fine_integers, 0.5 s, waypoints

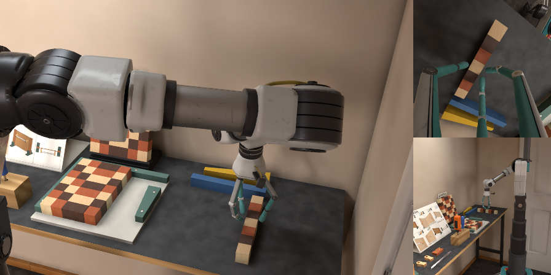R 364 -532 58, 0 0 -100, 22 98 0, 38, tips 0 -45 200, 14 8 200, -13 7 199. Base. Camera -566 -449 878, 85 2 -53, 4 -100 2
36446,-53176,5839,3484,31221,38,3774,0,-4495,19966,1352,777,19956,-1334,743,19931,0,0,0

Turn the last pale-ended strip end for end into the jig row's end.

36436,-52898,2881,3488,31218,44,3777,0,-4500,19965,1329,704,19953,-1327,735,19934,-4,1,2
